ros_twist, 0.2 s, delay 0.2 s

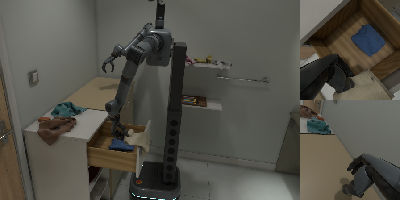R 500 -269 1143, -5 -1 -100, 94 34 -5, 41, tips 17 18 124, 26 76 125, 6 76 125, -15 76 121. L 204 483 936, -76 7 -65, -64 5 76, 3, tips 12 -30 124, 24 -47 124, 6 -51 126, -13 -48 121. Base. Camera -31 1776 1735, 6 -92 -38, -99 -9 5

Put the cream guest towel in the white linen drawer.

right_twist: {linear: {x: 0.000, y: 0.000, z: 0.000}, angular: {x: 0.00, y: 0.00, z: 0.00}}
right_gripper: {position: 0.041}
right_thumb: {thumb_x: 0.000, thumb_y: 0.000, thumb_z: 0.000}
right_index: {index_x: 0.000, index_y: 0.000, index_z: 0.000}
right_middle: {middle_x: 0.000, middle_y: 0.000, middle_z: 0.000}
right_ring: {ring_x: 0.000, ring_y: 0.000, ring_z: 0.000}
left_twist: {linear: {x: 0.029, y: -0.003, z: -0.052}, angular: {x: -0.01, y: -0.09, z: 0.00}}
left_gripper: {position: 0.000}
left_thumb: {thumb_x: 0.000, thumb_y: 0.000, thumb_z: 0.000}
left_index: {index_x: 0.000, index_y: 0.000, index_z: 0.000}
left_middle: {middle_x: 0.000, middle_y: 0.000, middle_z: 0.000}
left_ring: {ring_x: 0.000, ring_y: 0.000, ring_z: 0.000}
cmd_vel: {linear: {x: 0.000, y: 0.000}, angular: {z: 0.00}}
